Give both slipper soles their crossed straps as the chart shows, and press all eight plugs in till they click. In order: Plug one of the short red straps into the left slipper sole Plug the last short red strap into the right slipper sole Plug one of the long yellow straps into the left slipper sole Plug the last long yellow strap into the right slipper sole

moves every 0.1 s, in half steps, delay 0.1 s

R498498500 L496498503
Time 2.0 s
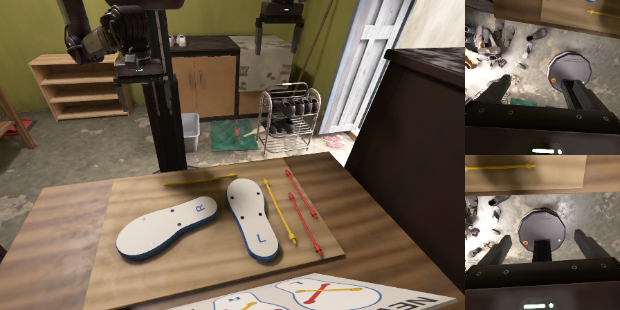C537 R441576404500600500404500472110e376551461 L535544438500600500404500472110e553452506

hold
L500498500498502500500
R496500503 L501500496496506501500
L503500493496508501500
L502502489494510501500
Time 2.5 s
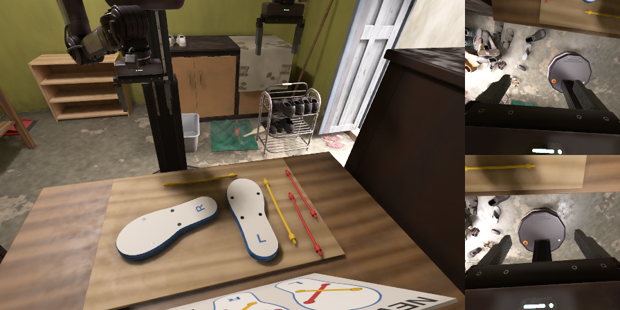C537 R441576404500600500404500472110e376551461 L536544437499600498403498476110e553453507

L503504485492514502500
L507504482490518502500e502508508
L510504480488522502500e502512510
L511506475486524501500e504518511
L513508473484526501500e504522511
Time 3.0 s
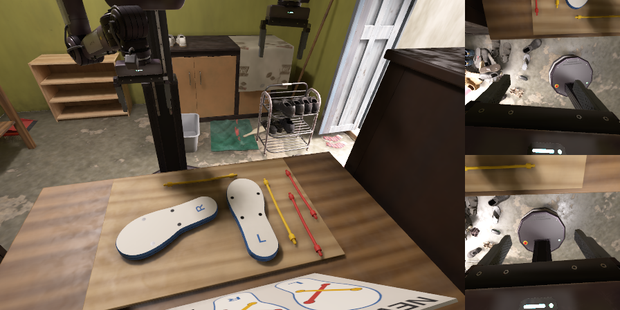C537 R441576404500600500404500472110e376551461 L539546430495599487400495497110e554457509

L514508471482530500500
L516508466479532498500
L517508464478534494500e504530509
L517510462478538492500e505538505
L518512460478538490500e505538505
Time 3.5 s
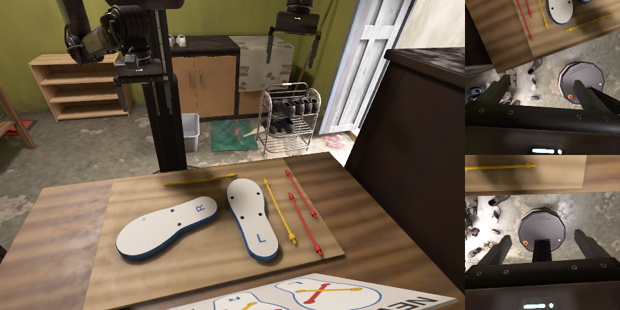C537 R441576404500600500404500472110e376550461 L544549421492596472404500527110e555464512

L520514459477540486500e503534505
L520514457476542484500e503538504
L519514453476542480500e504542499
L519514451475542477500e503542495
Re504498497 L517516452476544474500e502542491
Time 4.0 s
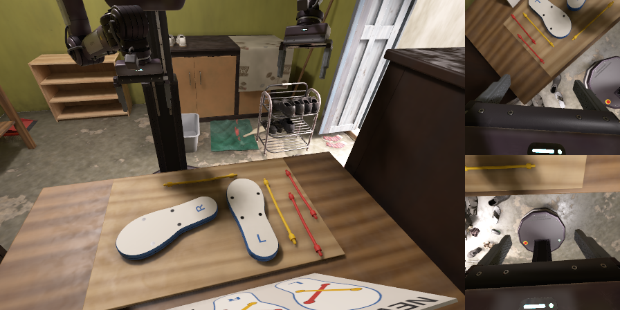C537 R441576404500600500404500472110e376551461 L550554408492589454424524560110e556474512

L514518450476544472500e502542487
L515516442475548466500
L512522449480544463500
L510518449480544461500e500540478
L506516448481544459500e499534476
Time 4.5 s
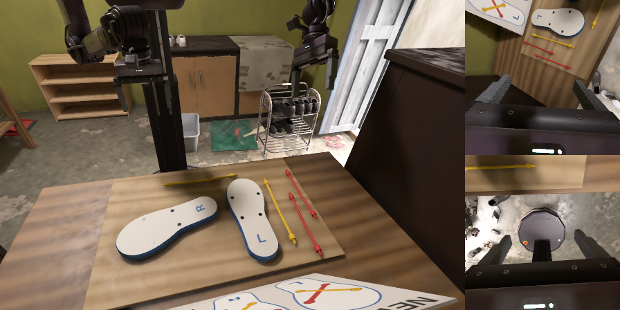C537 R441576404500600500404500472110e376551461 L555560392496579439472558576110e556485508

L505514446483542457500e498534472
L503514446485540456500e498532468
L502512449487538456500e497528466
L500510449488538453500e497524464
L498506449490538451500e496522462
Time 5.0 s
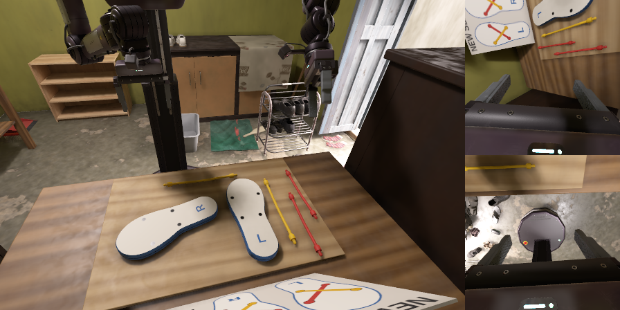C537 R441576404500600500404500472110e376550461 L556564378502572430524567570110e556493499

L496504450490536453500e496518460
L497502454492534453500e494518462
L495500456494532452500e494514462
L494498458495530454500e494510462
L496494458496526458500e494506462
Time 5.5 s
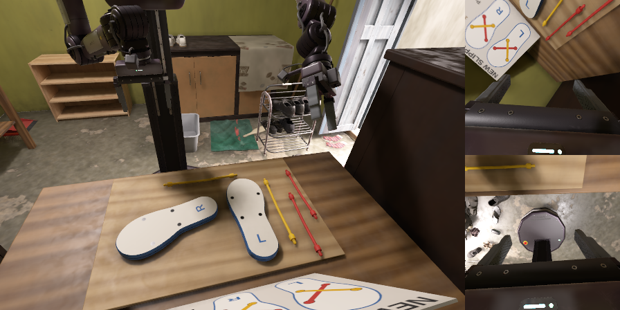C537 R441576404500600500404500472110e376551461 L556565364509565424571549550110e555497489

L496494462496524460500
L495492466498524462500
L496492470499520464500
L496488472497518466500
L495492476498516470500e495498475
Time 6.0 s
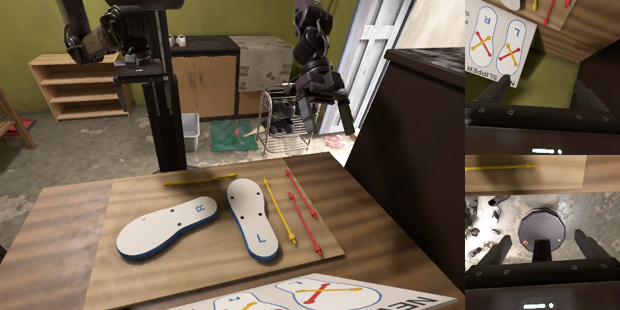C537 R441576404500600500404500472110e376551461 L556564354515559421593519532110e553498482

L496490480499512476500e497492474
L497490484500510480500e496498480
L498492488501508484500
L496494493500506488500
L497494496498504492500
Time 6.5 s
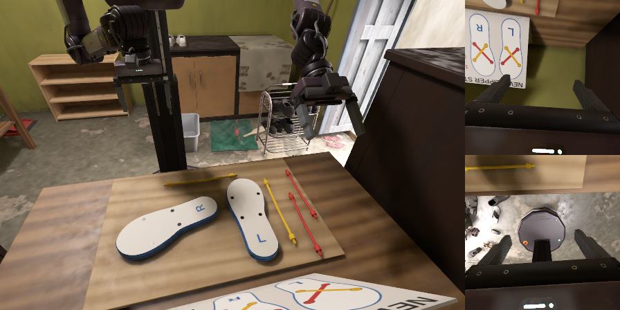C537 R441576404500600500404500472110e376551461 L556562349518556419597501523110e553497478

hold
L496498501
hold
hold
hold
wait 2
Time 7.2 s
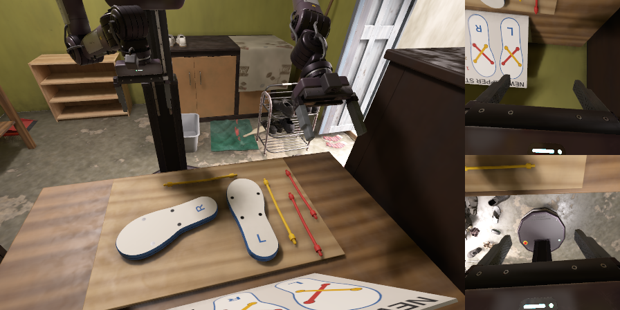C537 R441576404500600500404500472110e376551461 L556562349518555419598500522110e552497478

L495496505
hold
L496496503
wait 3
R499498496498498498500
R502498487493494497500
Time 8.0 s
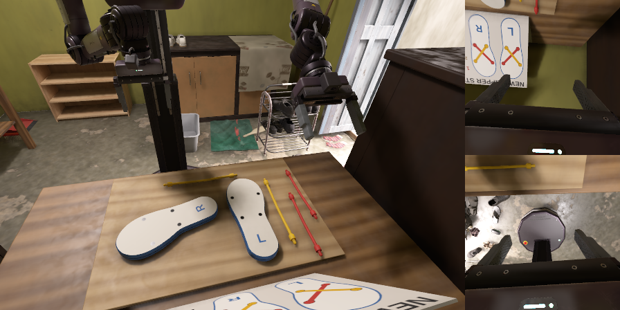C537 R441576404500600500404500471110e376551461 L555561349518555419597500522110e553497478

R503498475485490495500
R504498460478484494500
R508494447472476493500e474498471
R512490438465472491500e467496466
R517482431459466490500e462494465
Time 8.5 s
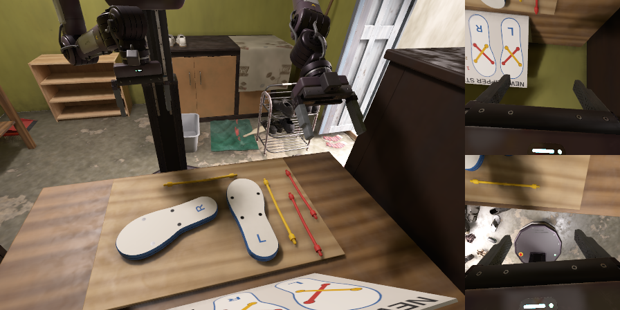C537 R444575391508597478411497454110e370550455 L555561349518555419598500522110e553497478

R520474427455460491500e459490461
R521464424450456494500
R523454424444452495500
R526446429440448498500
R528438437439446500500e444472454
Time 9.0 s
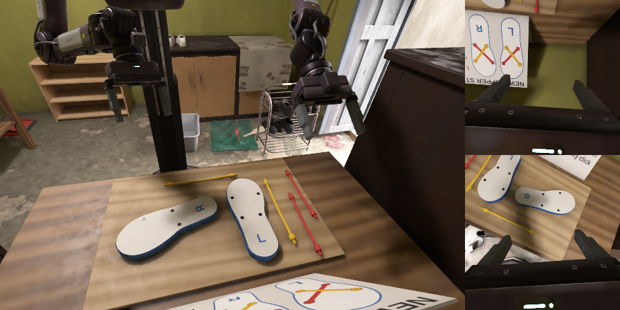C537 R451565370531576443437471428110e356545443 L555561349518555419598500522110e553497478

R528432449437444503500e447470462
R527428464436444505500e446466464
R524428477436444505500
R520430490436446507500
R515432503436450507500
